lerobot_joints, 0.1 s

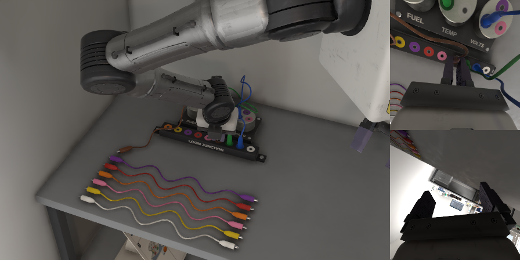R joints -31 5 -15 124 41 -103 33, 126 -67 983, -36 61 -71, -31 -79 -52, 94. L joints 48 45 -107 101 21 -42 62, 390 208 897, 33 -18 -93, -49 -87 0, 11. Torso joints 680. Base. Camera -582 568 1827, 71 -22 -66, -29 -96 0
{"right_j1.pos": -31.2, "right_j2.pos": 4.7, "right_j3.pos": -14.5, "right_j4.pos": 123.8, "right_j5.pos": 40.7, "right_j6.pos": -102.8, "right_j7.pos": 32.6, "right_grip.pos": 100, "left_j1.pos": 48.3, "left_j2.pos": 45.3, "left_j3.pos": -107.0, "left_j4.pos": 100.6, "left_j5.pos": 21.1, "left_j6.pos": -41.8, "left_j7.pos": 61.9, "left_grip.pos": 11, "t1.pos": 680.1, "forward.pos": 0.0, "left.pos": 0.0, "turn_left.pos": 0.0}

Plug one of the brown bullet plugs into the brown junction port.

{"right_j1.pos": -31.2, "right_j2.pos": 4.7, "right_j3.pos": -14.5, "right_j4.pos": 123.8, "right_j5.pos": 40.7, "right_j6.pos": -102.8, "right_j7.pos": 32.6, "right_grip.pos": 100, "left_j1.pos": 47.8, "left_j2.pos": 45.1, "left_j3.pos": -106.8, "left_j4.pos": 99.7, "left_j5.pos": 20.6, "left_j6.pos": -41.2, "left_j7.pos": 61.9, "left_grip.pos": 0, "t1.pos": 680.1, "forward.pos": 0.0, "left.pos": 0.0, "turn_left.pos": 0.0}
